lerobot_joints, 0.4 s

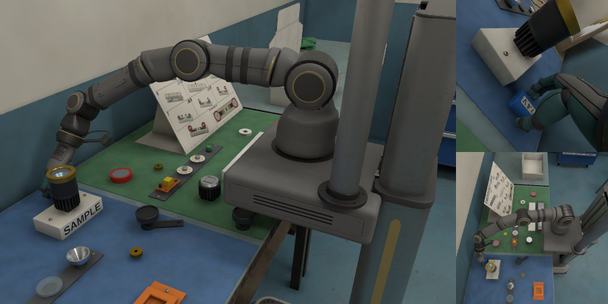R joints -9 78 11 43 33 50 -107, 601 239 800, 17 1 -98, -8 100 0, 45, tips 13 10 105, 20 68 105, 5 68 105. Torso joints 577. Base. Camera -140 811 1357, 39 -79 -47, -90 -44 1
{"j1.pos": -9.3, "j2.pos": 78.5, "j3.pos": 11.4, "j4.pos": 43.3, "j5.pos": 33.0, "j6.pos": 50.0, "j7.pos": -107.4, "grip.pos": 56, "thumb_x.pos": 12.7, "thumb_y.pos": 10.3, "thumb_z.pos": 104.8, "index_x.pos": 19.8, "index_y.pos": 67.8, "index_z.pos": 105.4, "middle_x.pos": 5.2, "middle_y.pos": 68.0, "middle_z.pos": 105.2, "t1.pos": 577.2, "forward.pos": 0.0, "left.pos": 0.0, "turn_left.pos": 0.0}

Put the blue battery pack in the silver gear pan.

{"j1.pos": -9.4, "j2.pos": 78.9, "j3.pos": 11.4, "j4.pos": 42.9, "j5.pos": 33.0, "j6.pos": 49.9, "j7.pos": -107.4, "grip.pos": 23, "thumb_x.pos": 13.6, "thumb_y.pos": 20.0, "thumb_z.pos": 104.0, "index_x.pos": 20.0, "index_y.pos": 60.1, "index_z.pos": 104.6, "middle_x.pos": 5.2, "middle_y.pos": 61.7, "middle_z.pos": 104.4, "t1.pos": 577.2, "forward.pos": 0.0, "left.pos": 0.0, "turn_left.pos": 0.0}
